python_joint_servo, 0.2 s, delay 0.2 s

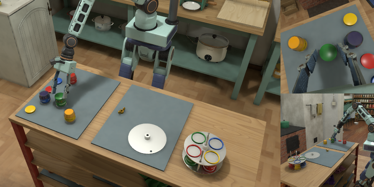R joints 28 48 7 94 25 11 -43, 662 -219 896, 50 -4 -86, -8 -100 0, 62. Torso joints 398. Base. Camera 1587 621 1999, -68 -28 -68, -40 91 3
arm.servo_j([0.492, 0.834, 0.127, 1.640, 0.431, 0.192, -0.751])
arm.gripper.move(0.062)
torso.move(0.398)
base.move(0.000, 0.000, 0.000)

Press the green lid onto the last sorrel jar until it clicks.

arm.servo_j([0.478, 0.826, 0.111, 1.626, 0.429, 0.214, -0.739])
